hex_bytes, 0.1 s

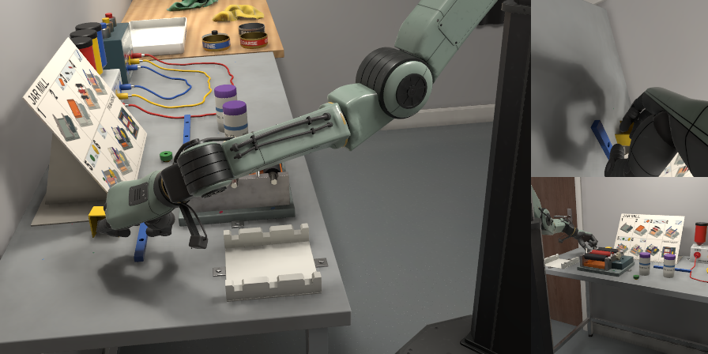R -261 611 1017, -10 77 64, -99 -8 -7, 13, tips 23 34 128, 23 79 131, 8 53 90, -13 48 80. Base. Camera 646, -2 45 89, 100 5 0

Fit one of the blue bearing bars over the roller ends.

7FF804868800800800E1F800800800800800800800800800800800800800800800
